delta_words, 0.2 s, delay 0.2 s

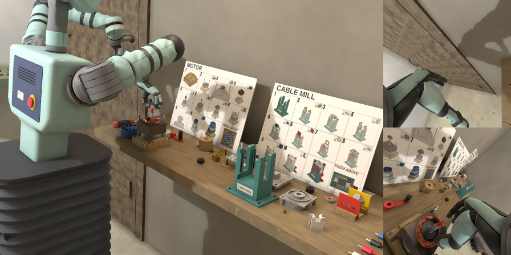R -128 463 1595, 2 100 -1, 80 -3 -60, 14, tips 14 21 90, 14 58 92, 5 37 62. L -310 351 1905, 0 100 0, 12 0 -99, 81, tips 13 10 103, 18 -89 104, 3 -90 105. Base. Camera 612, 2 32 95, 100 -6 0

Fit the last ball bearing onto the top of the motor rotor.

R left 1 up 22 open 1t500500500i500501500m500500500 L right 0t500500500i500500500m500500500 B500500500
